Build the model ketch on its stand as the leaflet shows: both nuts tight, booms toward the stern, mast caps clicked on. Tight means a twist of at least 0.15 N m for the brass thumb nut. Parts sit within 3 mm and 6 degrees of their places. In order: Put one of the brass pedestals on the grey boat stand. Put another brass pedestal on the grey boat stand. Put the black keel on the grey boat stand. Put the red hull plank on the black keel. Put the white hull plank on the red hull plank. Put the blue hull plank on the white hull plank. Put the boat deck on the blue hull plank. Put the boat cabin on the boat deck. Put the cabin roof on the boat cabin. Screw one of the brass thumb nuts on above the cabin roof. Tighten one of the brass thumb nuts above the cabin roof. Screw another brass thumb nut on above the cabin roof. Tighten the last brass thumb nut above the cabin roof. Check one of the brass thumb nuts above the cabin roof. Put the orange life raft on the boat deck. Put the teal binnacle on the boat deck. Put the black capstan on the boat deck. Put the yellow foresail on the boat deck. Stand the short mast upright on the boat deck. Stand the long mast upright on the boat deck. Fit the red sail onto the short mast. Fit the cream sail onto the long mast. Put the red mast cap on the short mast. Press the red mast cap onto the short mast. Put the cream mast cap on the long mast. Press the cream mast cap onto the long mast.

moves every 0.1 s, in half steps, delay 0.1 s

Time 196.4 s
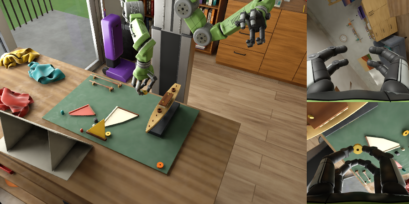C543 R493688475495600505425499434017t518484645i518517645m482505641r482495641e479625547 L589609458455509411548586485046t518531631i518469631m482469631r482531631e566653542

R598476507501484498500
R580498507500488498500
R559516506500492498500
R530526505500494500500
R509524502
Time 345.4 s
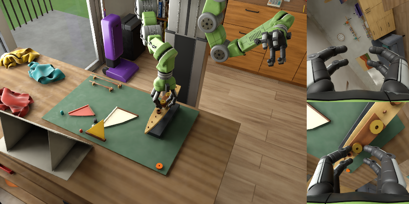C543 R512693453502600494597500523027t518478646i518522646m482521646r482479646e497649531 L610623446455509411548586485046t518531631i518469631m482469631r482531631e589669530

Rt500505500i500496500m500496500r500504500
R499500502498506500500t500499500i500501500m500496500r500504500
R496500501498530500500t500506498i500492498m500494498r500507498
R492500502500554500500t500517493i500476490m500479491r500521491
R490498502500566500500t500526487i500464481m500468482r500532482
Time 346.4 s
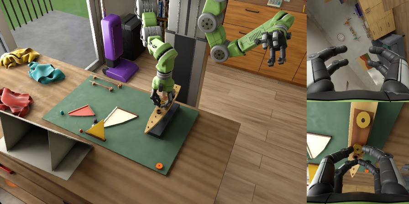C543 R510693454498600493596500471018t517483646i518517646m482506642r482495642e497651531 L610623446455509411548586485046t518531631i518469631m482469631r482531631e589669530

R499498502500504500500t501519492i500475488m500486493r500513493
R495498503500530500500t501518492m500487493
R491498506500554500500i499476489r500512493
R493498506500542500500t502517492i499476489m500488494r500512494
hold
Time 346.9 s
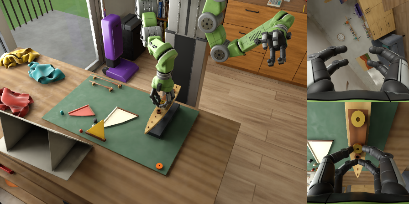C543 R508693453496600494585500447017t517484646i518517646m482506642r482495642e497651531 L610623446455510411548586485046t518531631i518469631m482469631r482531631e589669530

R502498508500504500500
hold
hold
R504498507500488500500t501513495i499481493m500491496r500509496
R506496507501478498500t500504499i500493498m500497499r500503499
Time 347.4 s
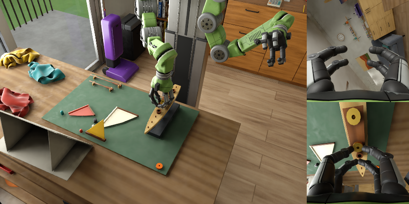C543 R508693453495600494584501446017t518484646i518517646m482506642r482495642e497651531 L609623446455510411548586485046t518531631i518469631m482469631r482531631e589669530

R506496507501484498500t500499500i500501500m500501500r500499500
R504498507t500499500r500499500
Rt500499499i500501499m500501499r500499499
Rt500499500i500501500m500502500r500498500
Rt500496500i500504500m500507501r500493501
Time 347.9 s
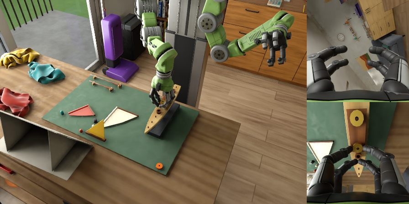C543 R509693454497600494589500454023t518481646i518520646m482508642r482493642e497651531 L610623447455509411548586485046t518531631i518469631m482469631r482531631e589669530

Rt501495500i500505500m500511503r500489503
Ri500503500m500511503r500489503
R499492502t501500500i500500501m500508502r500491502
R499482506t500501500i500499500m500505501r500495501
R507478519500496500500i500499500m500503501r500497501
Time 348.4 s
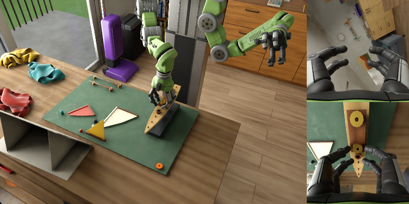C543 R509692454497600494589500454031t519477646i518524647m482520645r482480646e497650531 L610623446455510411548586485046t518531631i518469631m482469631r482531631e589669530

R517484537500492500500m500502501r500498501
R527494551500488500500
R530502556500482500500
R525508545500480502500
R515512527502480501500
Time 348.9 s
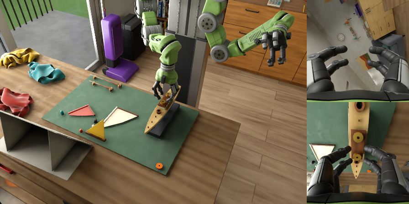C543 R515690465497600493593500465030t518477646i518523646m482522646r482477647e499654540 L610623447455509411548586485046t518531631i518469631m482469631r482531631e589669530

R507514513502486500500
R501512506
R499506502
R499502502
hold
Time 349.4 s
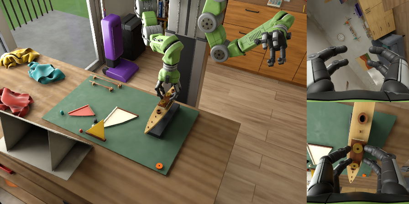C543 R517693467498600493596500472030t518477646i518523646m482522646r482477647e499655542 L610623446455510411548586485046t518531631i518469631m482469631r482531631e589669530

hold
hold
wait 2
Rt500504500i500495500m500496500r500505500
R500500502
Rt500504500i500495500m500496500r500505500
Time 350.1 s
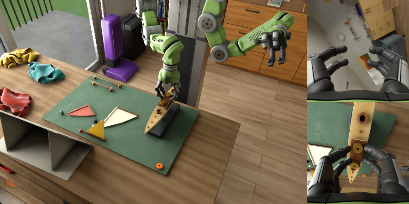C543 R517693467498600493596500472026t518479646i518521647m482521646r482479647e499655541 L610623446455509411548586485046t518531631i518469631m482469631r482531631e589669530

R499500502500506498500i500495500m500496500r500505500
R495498503500528498500t500499500i500499500m500496500
R491498506500550500500t500506498i500491497m500493497r500508497
R491500506500562500500t500518493i500476489m500479490r500522489
R492500508500560500500t500526487i500463479m500468481r500532480
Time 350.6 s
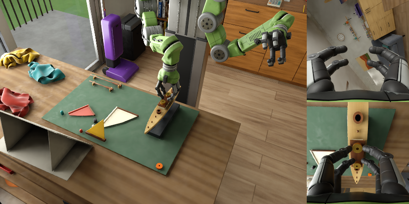C543 R516693467497600494585500448020t518482646i518518646m482513645r482489645e499656541 L610623446455509411548586485046t518531631i518469631m482469631r482531631e589669530

R493498506500536500500t500526486i500463478m500473483r500527483
R497498503500514500500t500525487i500464479m500476486r500523486
Rt501524489i500465481m500478488r500522488
Ri500466482
R499498502498502500500t501523489i500467482m500479488r500521488
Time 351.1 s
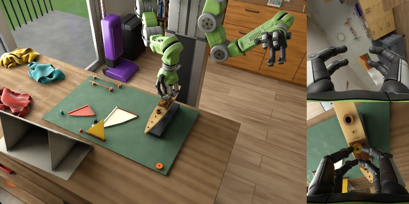C543 R515693468495600495571500430017t518484645i518516646m482506642r482496642e499656541 L610623447455509411548586485046t518531631i518469631m482469631r482531631e589669530

R497498505498518500500t501522489i500468483m500480488r500520488
R497498505500530500500t501521491i500469485m500481490r500518490
R497498505500522500500t501520491i500470485m500482490r500517490
R499498504500510500500i500471486m500483491r500517491
Rt501520491i499472486r500516491
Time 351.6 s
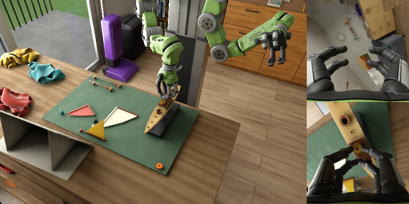C543 R514693468494600495560500420017t518483646i518516646m482506642r482496642e499657541 L609623446455510411548586485046t518531631i518469631m482469631r482531631e589669530

Rt501519492i499473487m500484492r500515492
R500498502500498500500t501515494i499479491m500488494r500511494
R502498500500476500500t500505498i500492497m500496498r500504498
R504498499500456500500t500499500i500501500m500501500r500499500
R504498499500458500500t500499500i500501500
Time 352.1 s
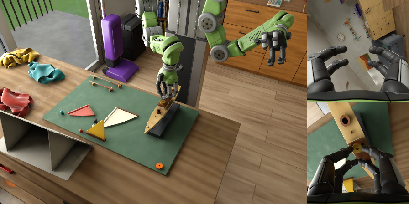C543 R515693468495600495570500428019t518482646i518517646m482507643r482495643e499656541 L610623446455509411548586485046t518531631i518469631m482469631r482531631e589669530

R502496500500472500500t500498500i500501500m500501500r500499500
R500496502500486500500t500498500i500502500m500502500r500498500
Rt500496500i500504500m500507501r500493501
Ri500504500m500510502r500488502
Rt500499500m500510503r500488503
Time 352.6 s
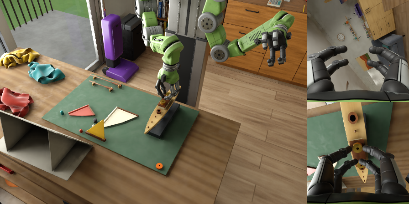C543 R515692467496600494582500442027t518478646i518521646m482512643r482490643e499656541 L610623446455509411548586485046t518531631i518469631m482469631r482531631e589669530

Rm500508502r500491502
Rt501500500r500494502
R499496502m500503501 L499496502t500496500i500503500m500503500r500497500
R499480502m500502501 L492486500501500496500i500503499m500503499r500497499
R495462503498502499500 L480476493504500491500t500492497i500511496m500511496r500489496
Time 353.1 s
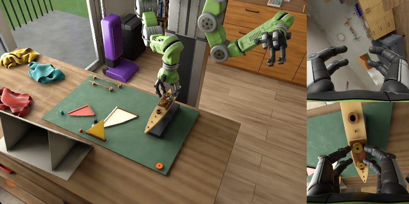C543 R515692467496600494581500442030t519477646i518523646m482522646r482478646e499655541 L609622446455510411548586485043t518529631i518470631m482471631r482529631e589669529

R473450507494514501500 L454480478508502484500t500499500i500502500m500502500r500498500
R448446513488526503500 L428490466511504479500t500496499i500508498m500508498r500492498
R426444518480540503500 L411504458514504472500t500502502i500497502m500497502r500503502
R410442520476550504500 L402516454516506465500
R404444521471558501500 L402524452520508462500
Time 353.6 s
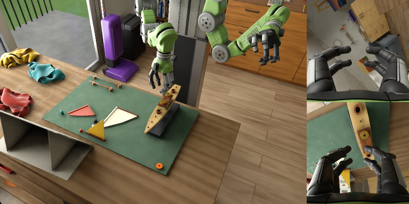C543 R503678469492598484566493425030t519477646i518523646m482523647r482478647e494653547 L593621437456527414564576492033t518525630i518476630m482477629r482523629e589666522

R404448521467562498500 L404528451521510460500
R405450523464564496500 L406532451521512460500
R406450521463564493500 L408532450523516459500
R408454520460562489500 L408532452525518459500
R408454520458560488500 L408534452525518461500
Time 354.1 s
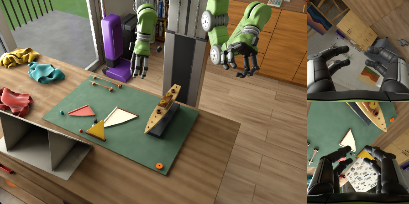C543 R477663474481590460514463408030t519477646i518523646m482523647r482478647e488662555 L567630423463559428587549495037t518527631i518473631m482474630r482526630e581659504

R406454521457558484500 L409534454526520463500
R406454521456556480500 L411534456524522463500
R405454523455552476500 L413534455524524465500e445444450
R405452523455548476500 L415534455525524469500e446436456
R405452523457544475500e482514500 L418536458526522471500e445438454
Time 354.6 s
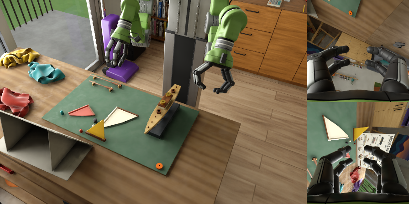C543 R451651478470573439461432437030t519477646i518523646m482523647r482478647e480669558 L544641410475584452597520484037t518527631i518473631m482474630r482526630e566645489

R408454520459538477500 L418536458524524473500
R420460517467528481500 L417536456523524478500
R435468514476520485500 L415540455522522480500
R455476511483514490500 L415540455522522482500
R471484509488508495500 L420538458521520485500
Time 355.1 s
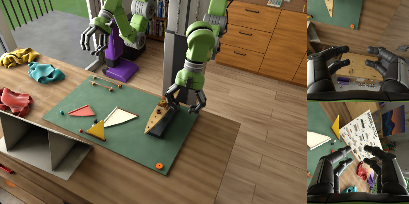C543 R429640482464559428435429474030t519477646i518523646m482523647r482478647e472670559 L521652398488597478594504467037t518527631i518473631m482474630r482526630e551628473

R487492505495504497500 L429532464516516488500
R497496505 L443526471510514491500
Re520484524 L460518481505510495500
L475510490501506498500
L491506496500502500500
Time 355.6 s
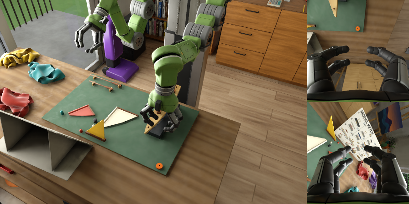C543 R426639483463558427433429478030t519477646i518523646m482523647r482478647e471670559 L505660390496600492589500455037t518527631i518473631m482474630r482526630e540611463

Re520484524
Re520484524 L503500503
Re520484524
Re520484524
Re520484524
